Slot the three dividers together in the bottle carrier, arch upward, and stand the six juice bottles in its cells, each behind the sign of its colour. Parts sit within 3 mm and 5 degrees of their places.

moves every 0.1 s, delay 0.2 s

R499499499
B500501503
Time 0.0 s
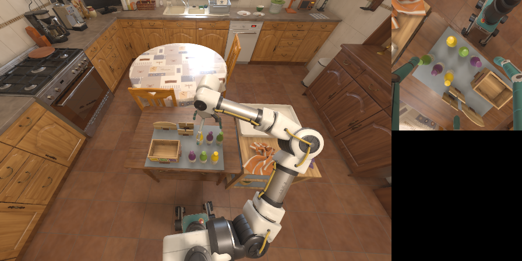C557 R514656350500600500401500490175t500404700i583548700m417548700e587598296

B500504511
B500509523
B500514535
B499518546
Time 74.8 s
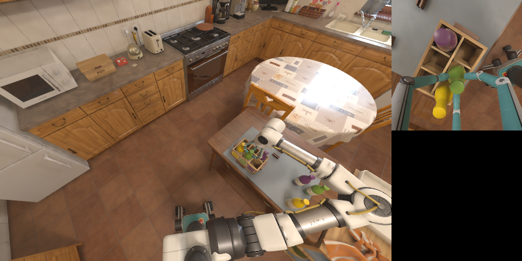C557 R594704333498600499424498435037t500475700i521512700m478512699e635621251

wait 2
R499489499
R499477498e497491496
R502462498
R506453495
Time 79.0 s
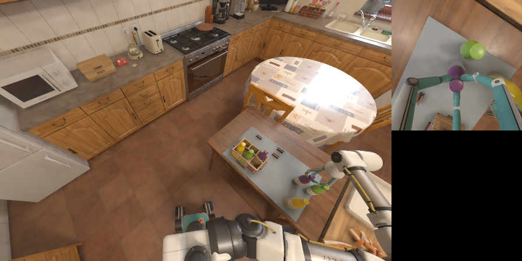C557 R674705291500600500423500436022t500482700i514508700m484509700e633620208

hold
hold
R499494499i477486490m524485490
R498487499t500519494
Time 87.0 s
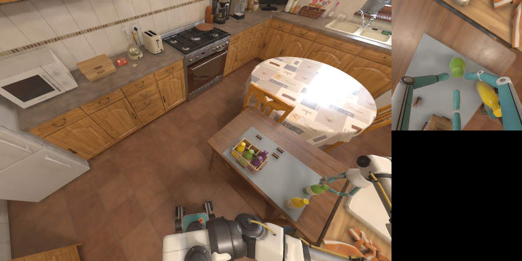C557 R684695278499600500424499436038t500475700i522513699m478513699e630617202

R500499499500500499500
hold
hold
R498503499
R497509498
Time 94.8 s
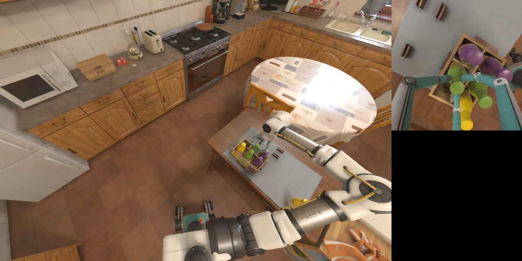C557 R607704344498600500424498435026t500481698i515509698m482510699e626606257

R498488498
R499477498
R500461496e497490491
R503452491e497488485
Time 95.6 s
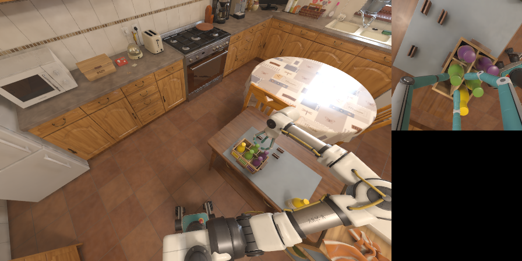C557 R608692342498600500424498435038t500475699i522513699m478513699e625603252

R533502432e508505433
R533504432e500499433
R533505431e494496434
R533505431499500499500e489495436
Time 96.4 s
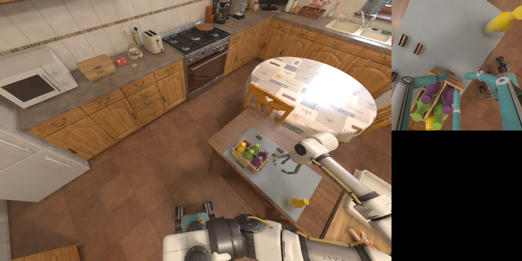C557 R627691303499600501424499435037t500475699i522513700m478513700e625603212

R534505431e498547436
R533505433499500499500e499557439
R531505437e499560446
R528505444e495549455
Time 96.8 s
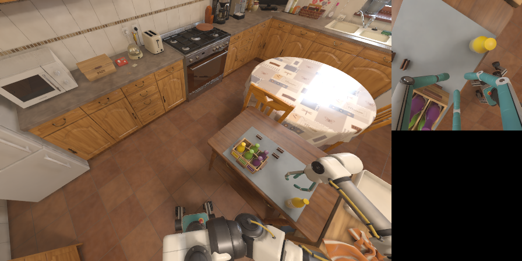C557 R638693283499600501424500435037t500475699i522513700m478513700e622610191

R522504455e493533468
R515503467
R508501480
hold
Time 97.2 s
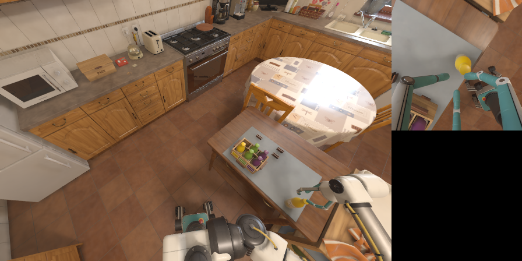C557 R646695265499600501424500435037t500475699i522513700m478513700e619626176

hold
hold
hold
hold
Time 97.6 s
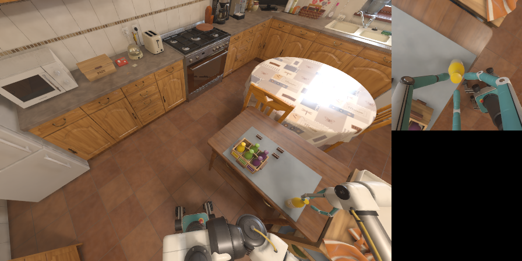C557 R649696260500600500424500435037t500475699i522513700m478513700e617627172

hold
R499499501
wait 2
R499503501
R499508501500501499500
R499517501
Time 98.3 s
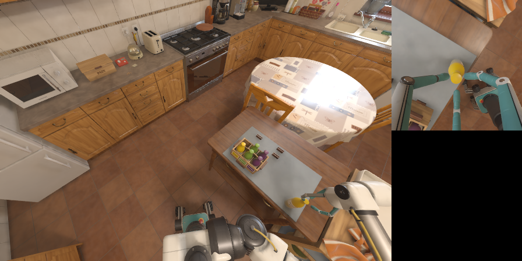C557 R649696260500600500424500435037t500475699i522513700m478513700e618627172

R499523501
R499523500
R499519500t500502500i497498500m503498500
R499512500t500508500i492495500m508495500
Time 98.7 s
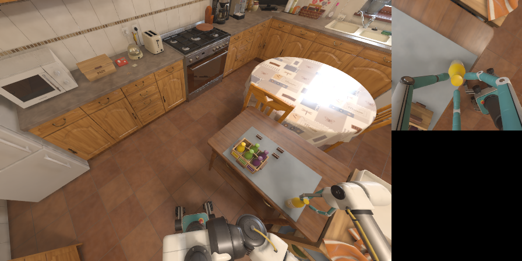C557 R649700260500600500423500436037t500475699i522513700m478513700e618628173

R499506500t500501500i498499499m502499499
Rt500509497i489494496m511494496
Rt500502500i498499500m503499500
Rt500503501i502501501m498501501
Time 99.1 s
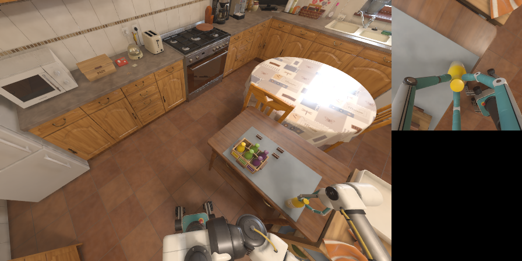C557 R649705260500600500423500436027t500480699i517510700m483510700e618629172

R499499500t500502499i494497498m506497498
Rt500513495i480488492m520488492
Rt500523490i468481484m532481484
R499498500t500524490i467481484m533481484
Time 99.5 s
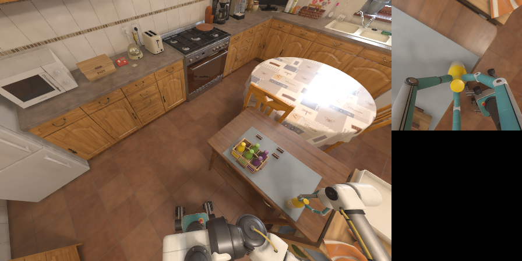C557 R649705260501600500423500436023t500483699i516509699m484510699e618629172

R499493500i468482484
R498486502
R493476510
R487468520
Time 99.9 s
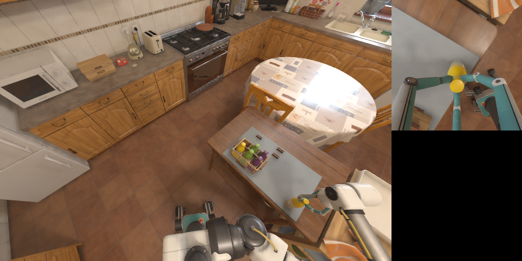C557 R649705260500600500423500436018t500485697i514508698m486509698e618629172

R479461534
R472458546500500501500
R468456553
R465456556
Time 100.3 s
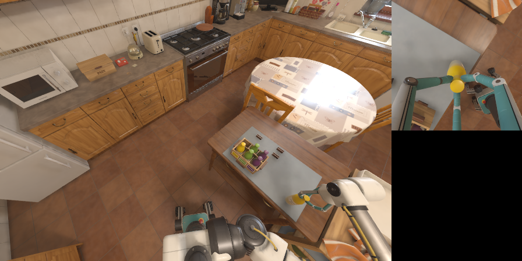C557 R646698265501600500423501436018t500485697i514508698m486509698e620627176

R465457557
R465457557
R465457557500500501500t500522492i468482484m532480484e520492564
R465457557e513484564
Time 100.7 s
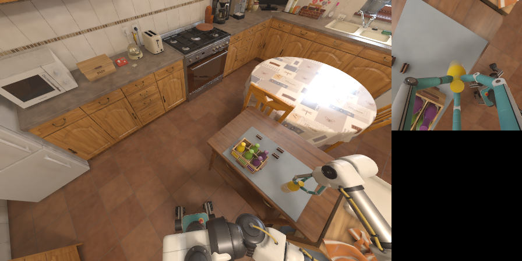C557 R637685282500600500423500436018t500485697i514508698m486509698e628623190

R465457557e503471562
R464457557e498469562
R464457557e494471563
R464458557e489472563
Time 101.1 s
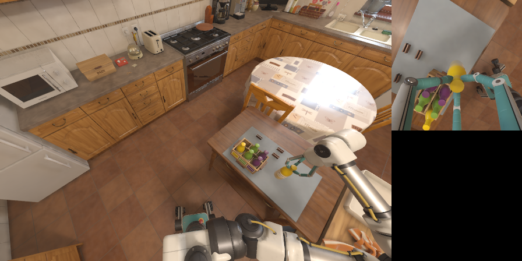C557 R628672299500600499423499436018t500485697i514508698m486508698e633618210

R463463559e483469562
R462470562501500502500e476466561
R460477564e470465562
R460483565i467482484m532479483e466467563
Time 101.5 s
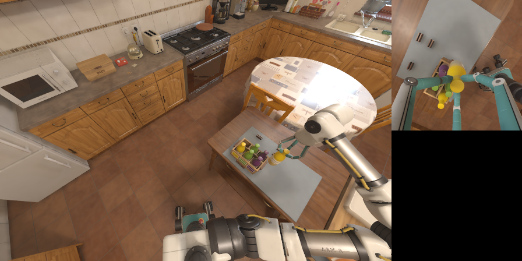C557 R618660317500600499423499436018t500485697i514508698m486508698e630607229

R459486567e465475565
R460490565501499501500
R464507557
R470526547
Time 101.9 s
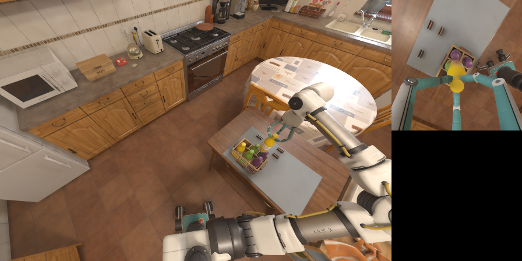C557 R609655334499600498423498436018t500485697i513508698m486508698e620595248

R479543533
R486549522
R491543512
R494533507
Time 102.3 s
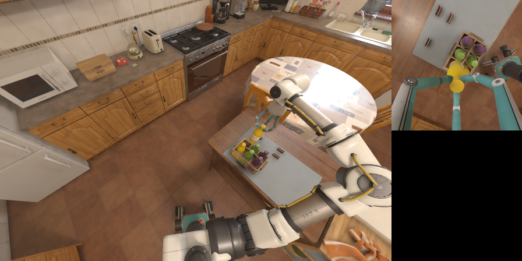C557 R598660353498600498423498436018t500485697i513508698m486508698e613593263

R496519503
hold
hold
hold
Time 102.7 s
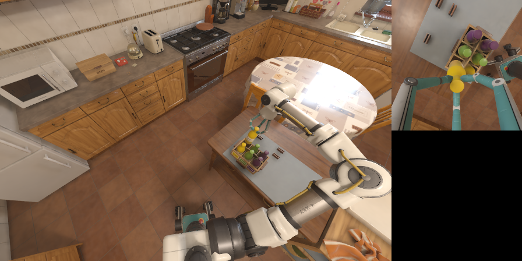C557 R596672357498600499424498436018t500485697i513508698m486508698e614597267

hold
hold
hold
hold
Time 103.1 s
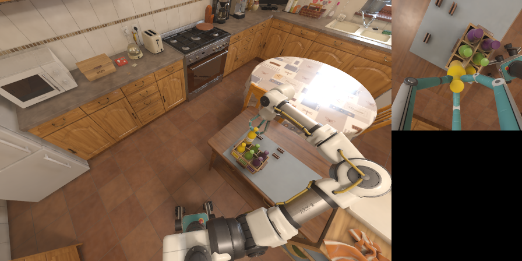C557 R596674357498600499423498436018t500485697i513508698m486508698e614597267

R498497497
hold
hold
R499497497
hold
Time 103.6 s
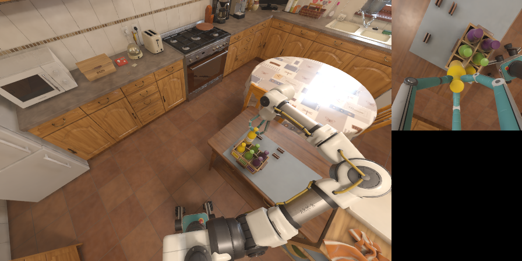C557 R596673357498600499424498436018t500485697i513508698m486508698e614597267

hold
hold
R499502498t500521493i469481484m533480483e500501502
R500510497e502503502
R500524497
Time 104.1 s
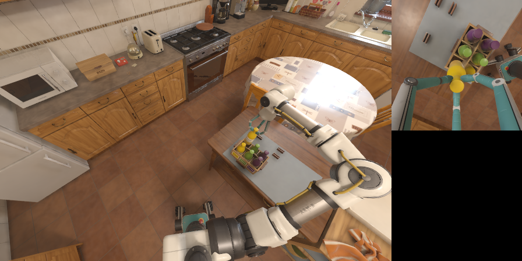C557 R596673357498600499424498436018t500485697i513508698m486508698e614597266

R500538498
R499551498
R499558498
R498554498e508518511
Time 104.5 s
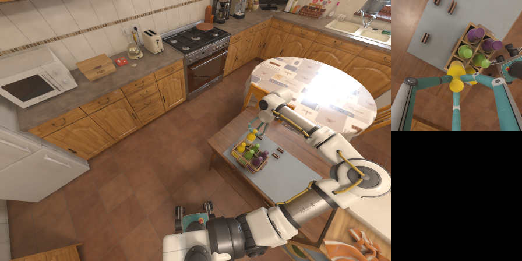C557 R596680357498600499424498436018t500484698i514507698m486507698e616599267

R499546498
R499531498
R499519498
R499509498
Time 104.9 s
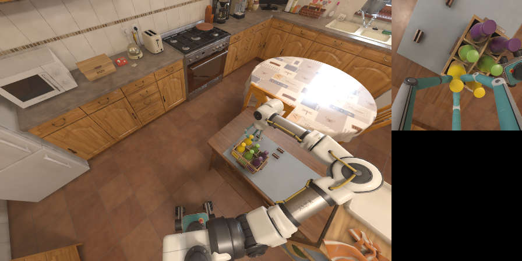C557 R596697357498600499423498436018t500484698i514507698m486507698e618604269

R498504498
hold
R498500499t500520493i470485486m529482485
R499500499t500516495i475487489m525484488
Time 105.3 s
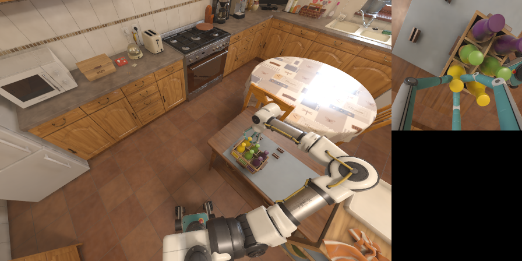C557 R596703357498600499423498436018t500484698i514507698m486507698e619606270

R499500498t500514496i478489491m522485490
R499501498t500512497i480489492m521487491
R499503498t500509497i485492494m515490493
Rt500503499i495497498m505497498
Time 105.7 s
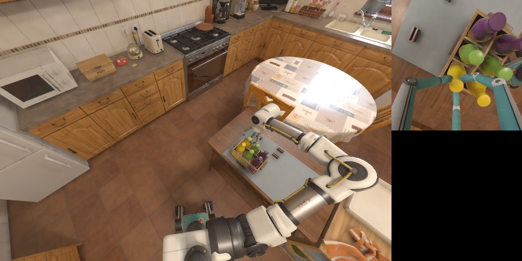C557 R596703357498600499424498436019t500484698i514507698m486507698e619606271

R500502499t500500499i501500500m500501500
Rt500499500i501500500m499501500
Rt500498500i501500500
Rt500497500i501501500m499500500
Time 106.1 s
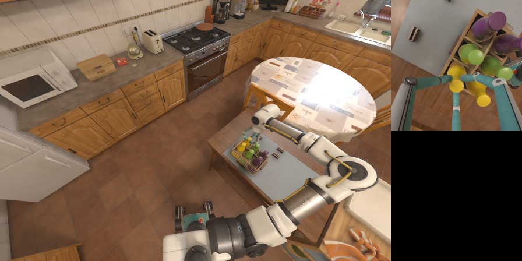C557 R596704357498600500424498436021t500483698i514508698m485508698e619606271

Rt500494500i505503500m495502500
Rt500495501i507504501m494504501
Rt500496502i505503501m494504501
R499497498t500498501m498502501
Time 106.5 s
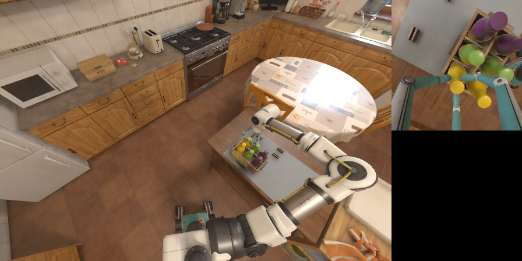C557 R596704357498600499423498436028t500479698i517510698m482510699e619606271

R499490498
R499480498t500499500m501500500
R499467499
R499456498t500497500i503502500m498501500
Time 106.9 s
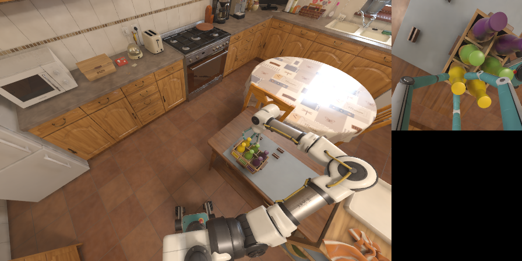C557 R596704357498600499423498436038t500475699i522512699m477513700e619606271

R504449492t500491500i508505500m493504500e497488488
R510446485t500486500i512507500m489507500e501488481
R517446478t500484500i514508500m486508500
R522449473t500483500i515509500m485509500
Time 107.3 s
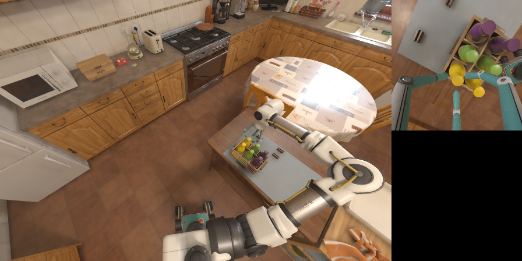C557 R597693356498600499423498436045t500471699i525514699m475514700e619603268

R523454472t500483500i515509500m484509500
R522459473t500483500i515509500m484509500
R517467478t500485500i514508500m486508500
R512475483
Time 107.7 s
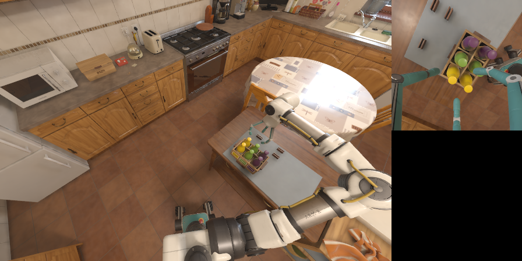C557 R602677350498600500423498436088t500449699i543525700m457525700e621601259

hold
R503492494
R500496497
hold
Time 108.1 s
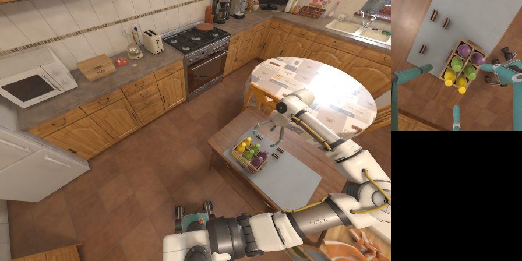C557 R607669344498600500424498436118t500434699i557533700m443533700e623601253

hold
hold
R497500501t500503500i498499500m501499500
R494503503t500508500i493496500m506496500
R492507506t500512500i490494500m509495500
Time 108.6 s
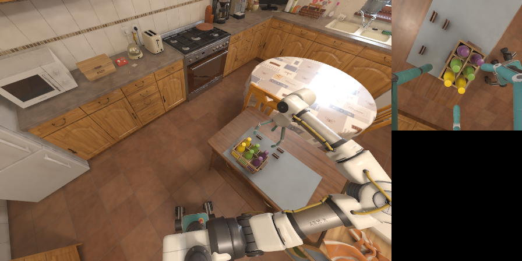C557 R607668344498600499424498436119t500434699i557533700m443533700e623601253

R490512507500500499500t500512500i490494500m510495500
R489516508t500512500i490494500m510495500
R489519509t500512500i490494500m510494500e496501512
R488521509t500512500i490494500m510494500
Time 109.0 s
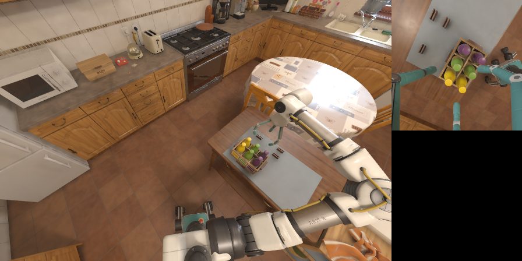C557 R606670345498600499424498436097t500446699i548528700m451528700e622600255

R488521509t500512500i490494500m510494500
R488522509t500512500i490494500m511494500
R488521509501500499500t500512500i489494500m511494500
R488521509t500505500i490494500m511494500
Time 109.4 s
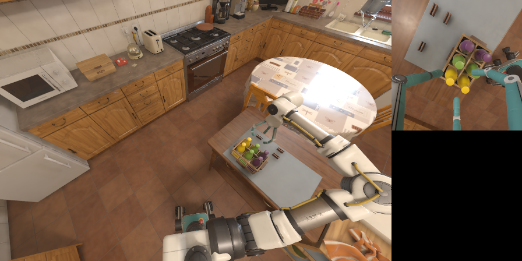C557 R603677348499600499424498436068t500462700i535520700m464521700e621600258

R488521509t500505500i495497500m505497500
R488521509t500501500
R488521509t500508499i493496498m507495498
R489520508t500501500i498499500m502499500
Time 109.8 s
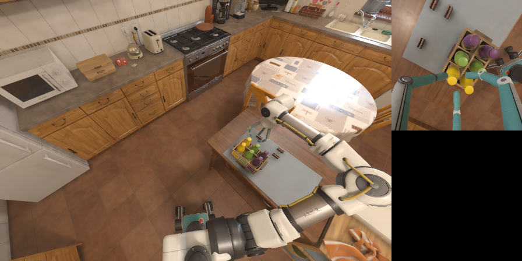C557 R599684352500600499424499436042t500472700i524513700m476514700e620601262

R490518507t500505499i494496499m507496498
R492514506t500497501i502502501m498501501
R494510504
R496505502501500499500i503502501
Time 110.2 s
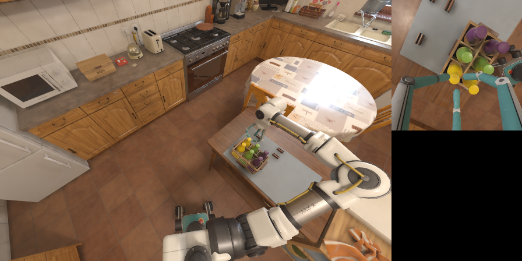C557 R596690355500600499423499436033t500477699i520511699m480512699e618602266

Rt500499500
Ri501500500
R498499499500500500500
hold
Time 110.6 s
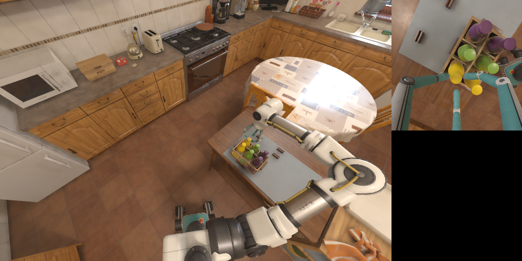C557 R595693356500600500424500436037t500474700i521513700m479512700e618602268

hold
R499500499
R499501499
R499506499
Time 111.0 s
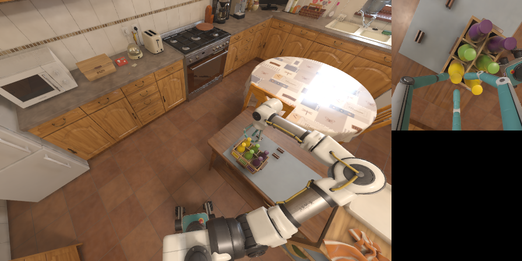C557 R595693356500600500424500436038t500474700i522513700m478512700e618602268

R499510498e501504503
R499517498e502506504
R499521498e503507504
R499521499e503508506
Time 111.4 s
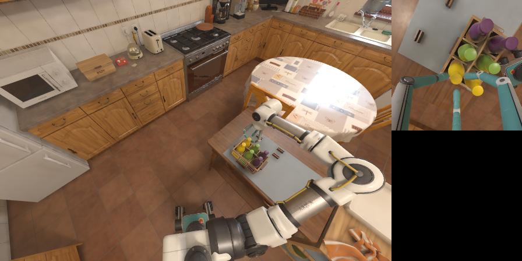C557 R595695356500600500423500436038t500474700i522513700m478512700e618603269

R499517499t500503500i497498500m503498500e503508505
R499511499t500509500i493496500m508496500e502506504
R499506499t500502499i498499499m502499499e502505502
Rt500509497i489494496m511494496e502504502
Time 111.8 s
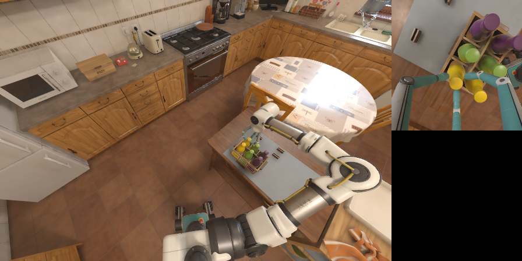C557 R595701356500600500424500436038t500474700i522513700m479512700e618604270

Rt500519493i477487491m523487490
Rt500529490i466481485m534480484
Rt500524491i472483487m531482486
Rt500518494i479487491m524485490
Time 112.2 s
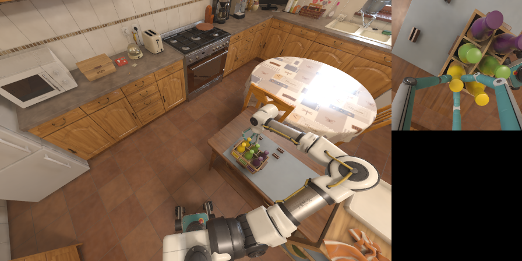C557 R595703356500600500423500436021t500482698i514508698m485509698e618605270

hold
R499498498i478488491
R499494498
R499488499
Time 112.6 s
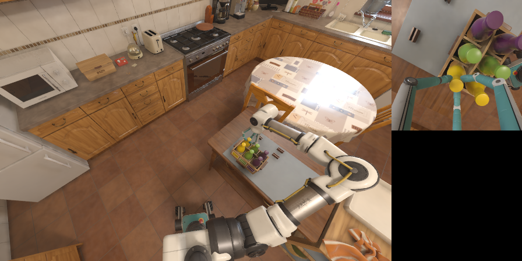C557 R595703356500600500423500436019t500483698i513507698m487509698e618605271

R500479500500500502500
R501472502499500503500t500521493i475485489m527482487
R501471502t500524492i471483487m531480485
R501474501t500526490i468482484m534478482
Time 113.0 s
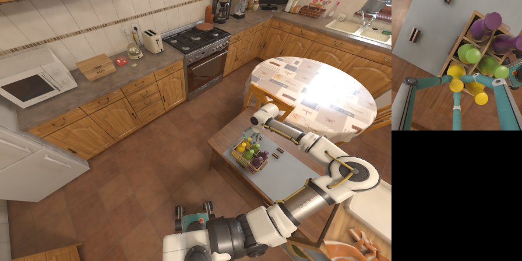C557 R595702356500600499423500436019t500484698i513508698m486509698e618605270

hold
R499488499
hold
hold
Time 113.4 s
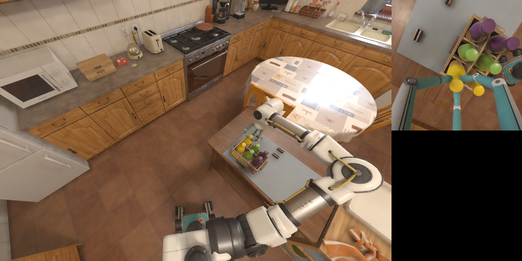C557 R595694357497600499424497436018t500484698i513508698m487508698e618604269

hold
R499503498501500500500e501502501
R500509498502500499500e502503500
R500518498e503506502
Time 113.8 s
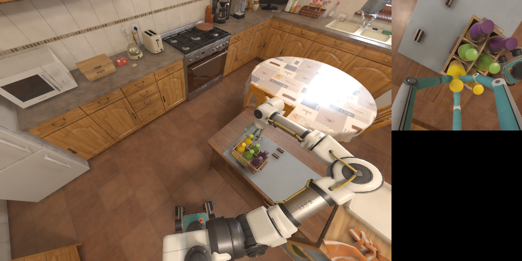C557 R596693357497600498424497436018t500484698i513508698m487508698e618603269

R500522498e504509504
R499520498e503509505
R499515498e503508505
R499508498e502506504
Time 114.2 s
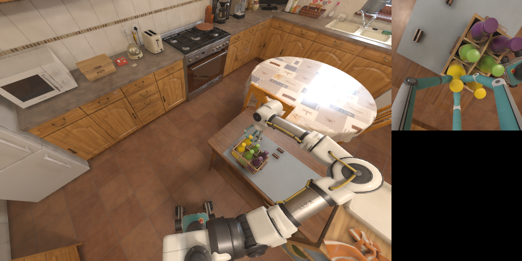C557 R596698357498600500424499436018t500484698i513508698m487508698e618604269

R499503499e502504502
R499501499e501504503
R499500499t500524491i470484486m531479484e501503503
R499500499t500521493i474486488m527481487e501503502
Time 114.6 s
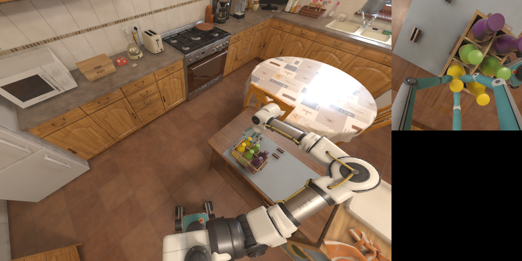C557 R596702357498600500424499436018t500484698i513508698m487508698e619605270

R498500498t500519494i476487490m524482489
R498501498t500517494i479488491m523484489
R499503498t500513496i485491494m517488493
Rt500505499i495497498m506496498
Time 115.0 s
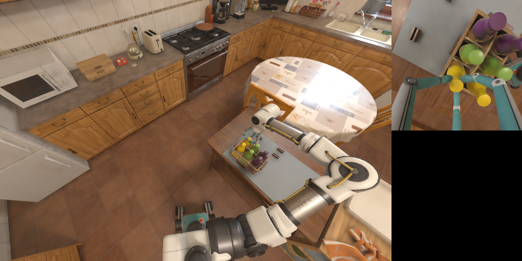C557 R596703357498600500424499436018t500484698i512508698m486508699e619606270

R499501498t500499500i501500500m500501500
Ri501501500m499501500
Rt500499500i502501500m499501500
Rt500498500i502501500m499501500
